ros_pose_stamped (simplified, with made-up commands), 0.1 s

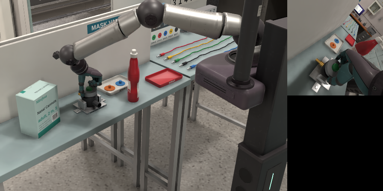R 519 402 972, 0 0 -100, 33 -94 0, 43, tips 15 6 124, 15 83 126, 6 43 74, -10 40 66, -21 39 59. Base. Camera -786 1077 1784, 70 -51 -50, -58 -81 3
pose: {position: {x: 0.5190, y: 0.4023, z: 0.9722}, orientation: {x: 0.986, y: 0.167, z: 0.000, w: 0.000}}
gripper: {position: 0.0425}
thumb: {thumb_x: 0.0148, thumb_y: 0.0055, thumb_z: 0.1243}
index: {index_x: 0.0148, index_y: 0.0829, index_z: 0.1256}
middle: {middle_x: 0.0062, middle_y: 0.0431, middle_z: 0.0743}
ring: {ring_x: -0.0099, ring_y: 0.0403, ring_z: 0.0656}
little: {little_x: -0.0212, little_y: 0.0392, little_z: 0.0594}
base: {forward: 0.0000, left: 0.0000, turn_left: 0.000}

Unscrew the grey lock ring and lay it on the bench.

pose: {position: {x: 0.5181, y: 0.4023, z: 0.9732}, orientation: {x: 0.938, y: 0.348, z: -0.001, w: 0.001}}
gripper: {position: 0.0243}
thumb: {thumb_x: 0.0158, thumb_y: 0.0235, thumb_z: 0.1233}
index: {index_x: 0.0168, index_y: 0.0669, index_z: 0.1236}
middle: {middle_x: 0.0062, middle_y: 0.0432, middle_z: 0.0713}
ring: {ring_x: -0.0099, ring_y: 0.0403, ring_z: 0.0626}
little: {little_x: -0.0212, little_y: 0.0392, little_z: 0.0564}
